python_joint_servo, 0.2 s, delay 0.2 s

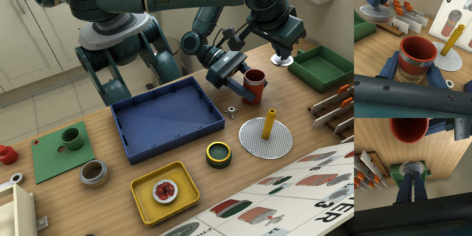R joints 94 0 -97 52 -65 61 -37, 578 116 123, 7 50 -86, -99 12 -1, 7. L joints 100 -1 -141 99 -155 83 142, 565 51 38, 94 14 -30, 14 -99 -1, 50. Torso joints 381. Camera 833 -381 496, -55 37 -75, 64 76 -10
right.servo_j([1.641, -0.002, -1.694, 0.899, -1.143, 1.073, -0.645])
right.gripper.move(0.007)
left.servo_j([1.746, -0.018, -2.458, 1.726, -2.714, 1.447, 2.472])
left.gripper.move(0.050)
torso.move(0.381)

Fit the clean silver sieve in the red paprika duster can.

right.servo_j([1.739, 0.228, -1.661, 1.147, -1.124, 1.139, -0.600])
right.gripper.move(0.000)
left.gripper.move(0.038)
